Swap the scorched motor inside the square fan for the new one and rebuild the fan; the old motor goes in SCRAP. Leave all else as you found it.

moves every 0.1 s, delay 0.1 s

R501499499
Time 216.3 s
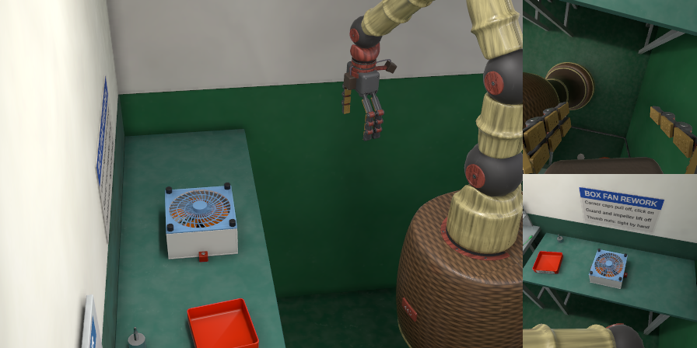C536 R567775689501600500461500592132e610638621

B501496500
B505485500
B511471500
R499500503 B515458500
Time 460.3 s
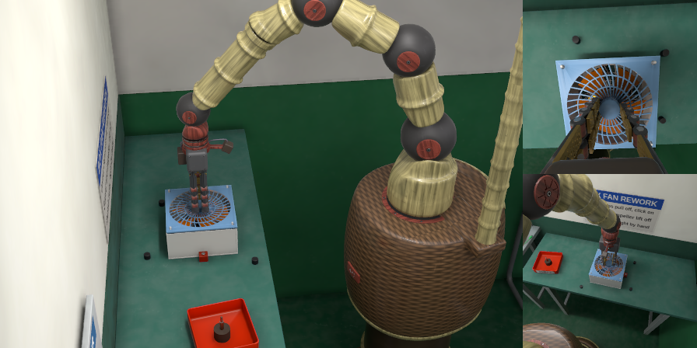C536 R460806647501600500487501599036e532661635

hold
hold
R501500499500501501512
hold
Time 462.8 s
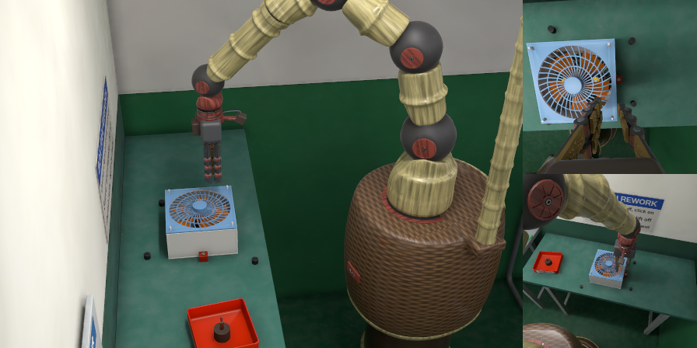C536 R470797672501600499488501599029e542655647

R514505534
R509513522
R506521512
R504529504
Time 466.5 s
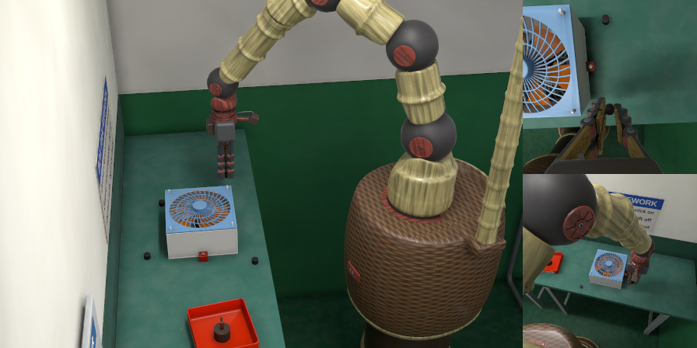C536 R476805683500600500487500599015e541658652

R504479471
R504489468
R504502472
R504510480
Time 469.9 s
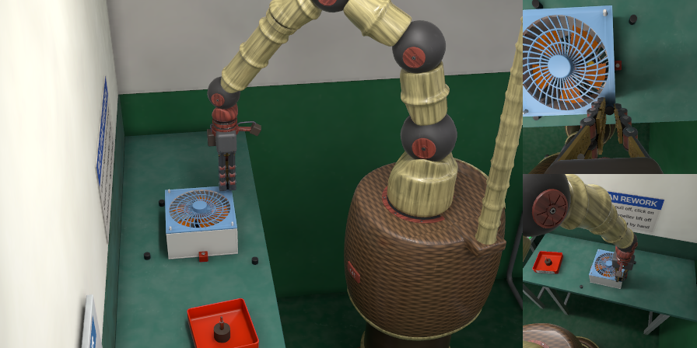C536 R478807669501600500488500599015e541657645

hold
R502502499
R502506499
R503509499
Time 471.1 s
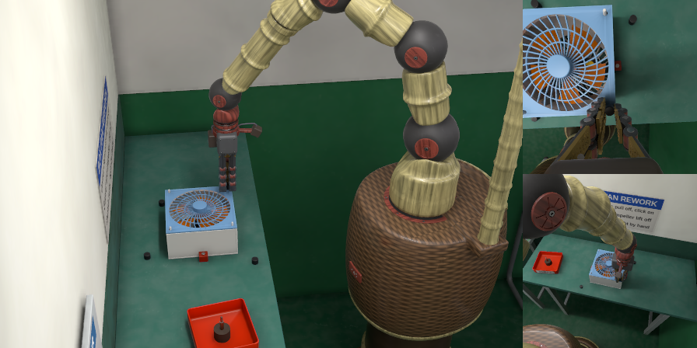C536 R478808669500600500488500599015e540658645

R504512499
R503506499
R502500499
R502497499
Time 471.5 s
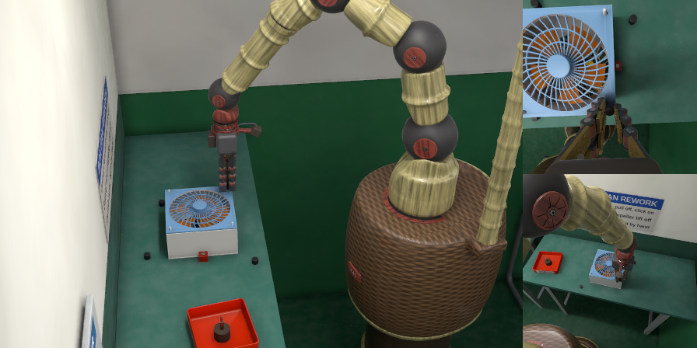C536 R477808669501600500488500599015e540658645

R502495499
hold
hold
R502497499
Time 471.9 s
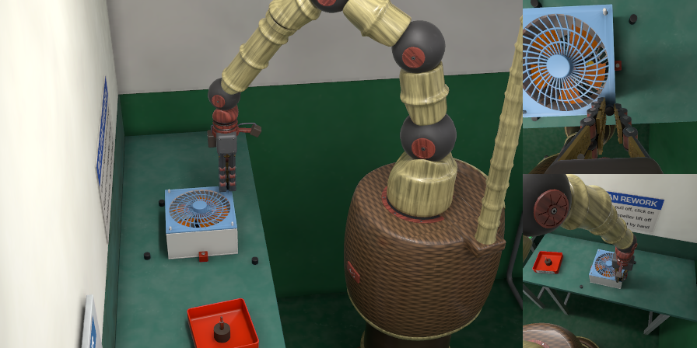C536 R477808669500600500487500599015e541657645

R502498499500500500511
hold
hold
hold
R501499500
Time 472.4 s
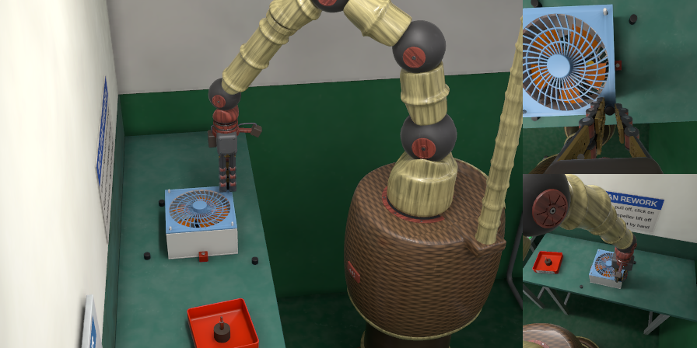C536 R478807668500600500487500599024e541657645

hold
hold
hold
R501497500
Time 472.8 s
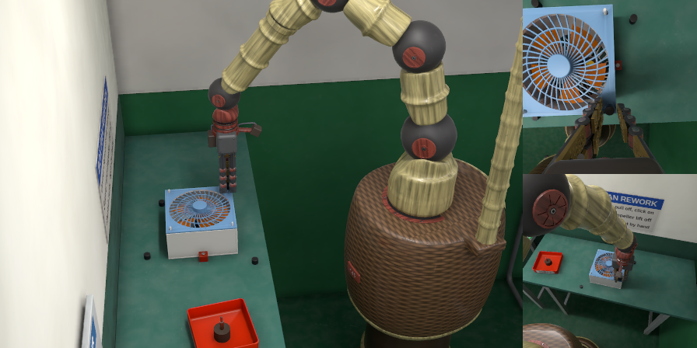C536 R478807668501600500487500599026e541657645

R501493500500500500503
R501485500
R501480499
R499480499
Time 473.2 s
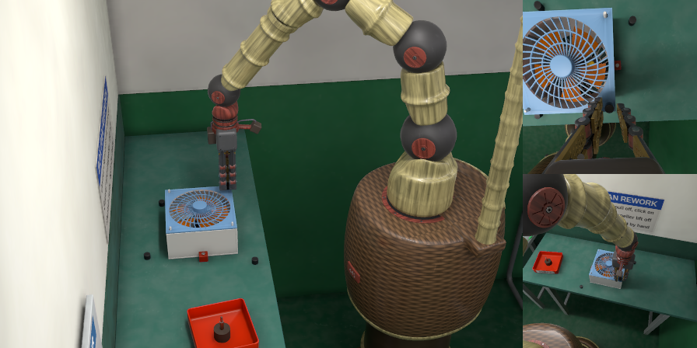C536 R477803669500600500487500599026e543655644

R496485500
R487491503
R478496505
R465498507
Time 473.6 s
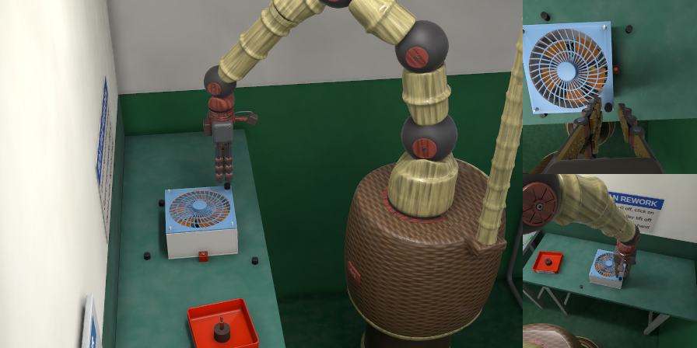C536 R472799670501600500487500599029e542655644

R456498509
R449498511
R445498511
R446500511
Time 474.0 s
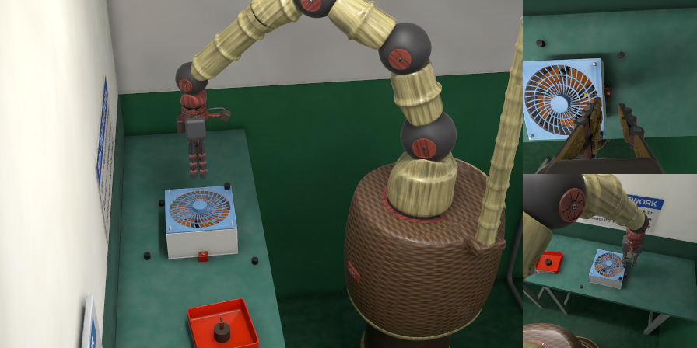C536 R452799674502600500487500599029e529664647

R449503510
R458510509
R467518507
R479527505
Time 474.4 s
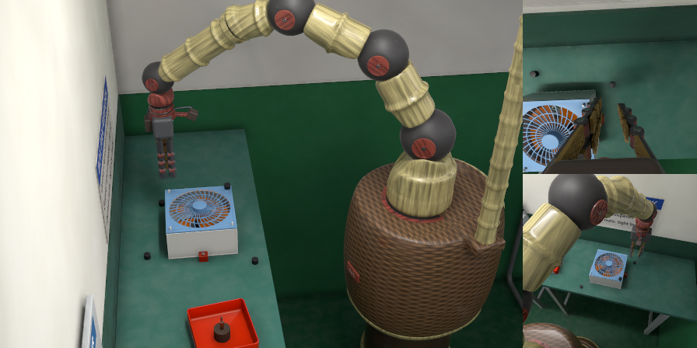C536 R433804678502600500488500599029e517676651

R489532503
R497535501500500501500
R501534500
R502527499
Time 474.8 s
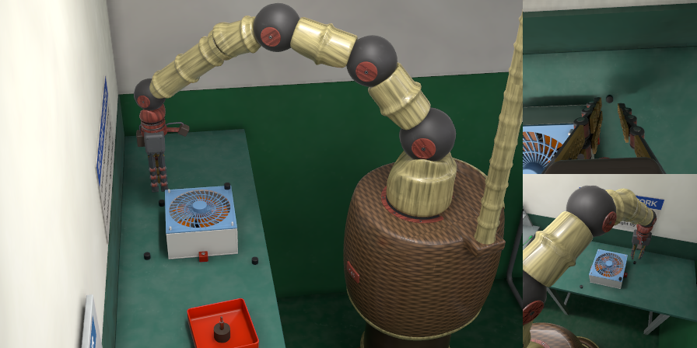C536 R430818679502600500488500599029e511686652

R502520499
R501511499
R501505500
R501499500
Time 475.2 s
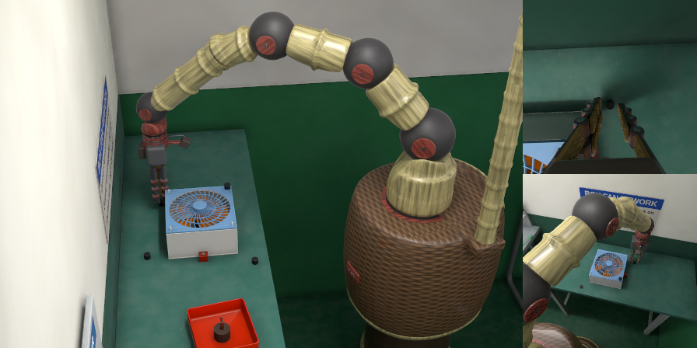C536 R430825679501600500488500599029e509690653

hold
hold
hold
R501500500
R501503500
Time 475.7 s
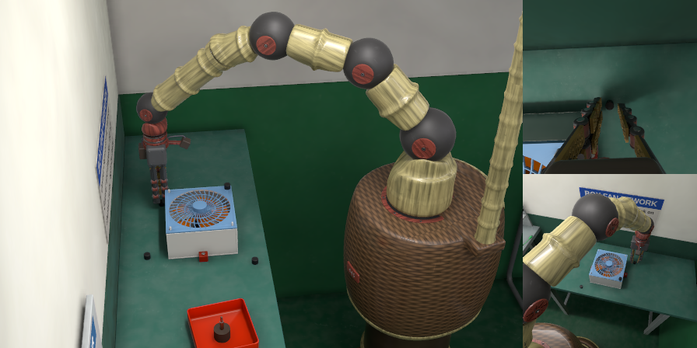C536 R430825679501600500488500599029e509690653

R502508499
R502511499500500500479
R502510499
R501505500
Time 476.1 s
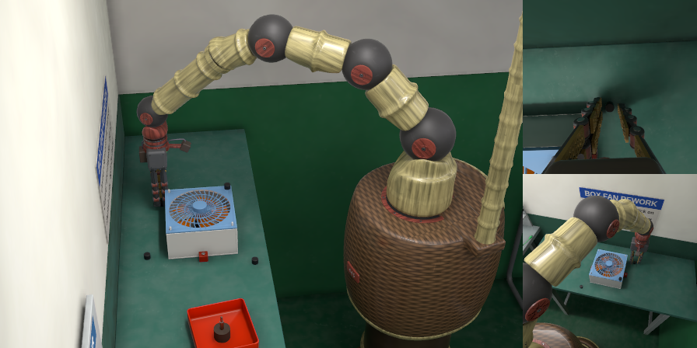C536 R430829679501600500488500599029e508693653

hold
hold
hold
hold
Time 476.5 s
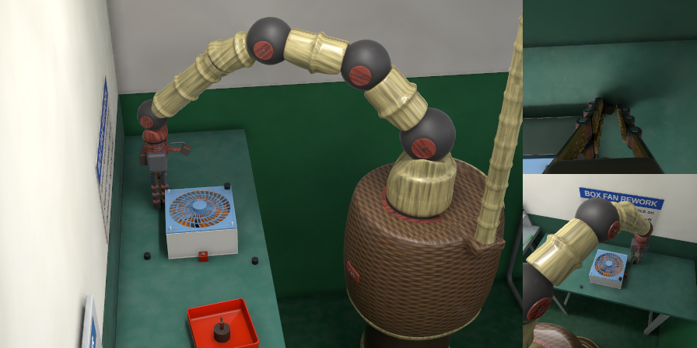C536 R430830679501600500487500599017e508693654

hold
hold
hold
R501497499
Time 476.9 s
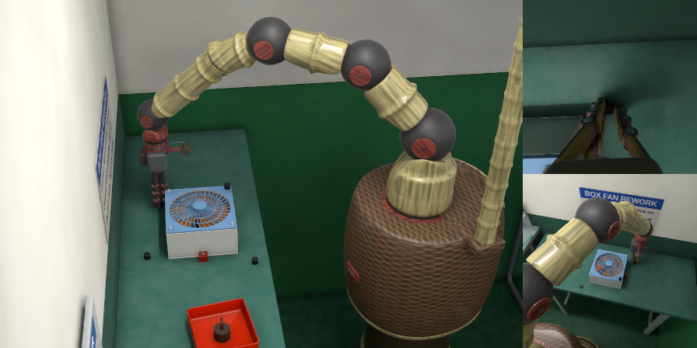C536 R430830679501600500488500599015e508693654

R501494499
R501485499
R501476500
R501464500
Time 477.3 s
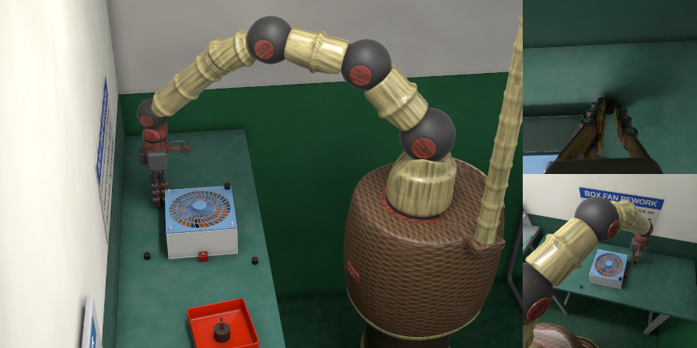C536 R430827679501600500488500599015e509690653

R502457499
R502452497
R504453494
R509460486
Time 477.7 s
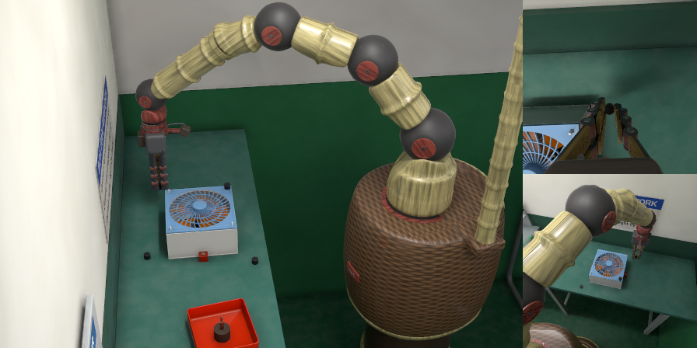C536 R430810678500600500488500599015e514679651

R514469478
R517481471
R517491470
R513503477
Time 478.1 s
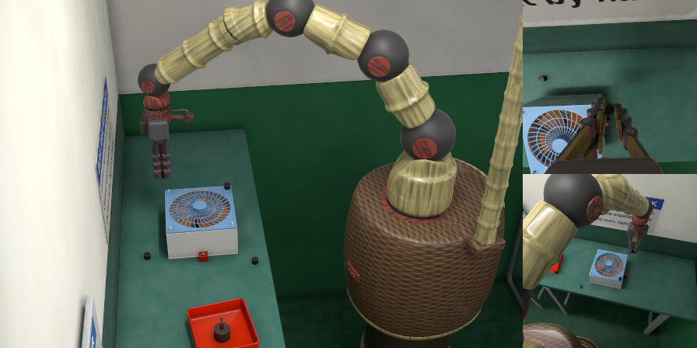C536 R435799669501600500488500599015e520670645

R509510486
R505512494
R502507498
R501501499
